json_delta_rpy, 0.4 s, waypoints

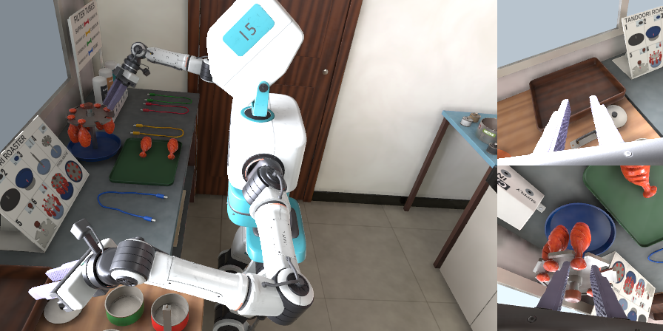R 651 -436 1032, 47 38 -80, -62 78 1, 36. L 494 517 1127, 76 -24 -60, -30 -95 0, 35. Base. Camera 161 998 1793, -7 -81 -58, -100 1 10

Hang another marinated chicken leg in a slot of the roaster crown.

{"right": {"position": {"x": -36.4, "y": 11.3, "z": 4.2}, "rotation": {"roll": -9.2, "pitch": 4.3, "yaw": 5.3}}, "left": {"position": {"x": -0.2, "y": 0.2, "z": 0.0}}}
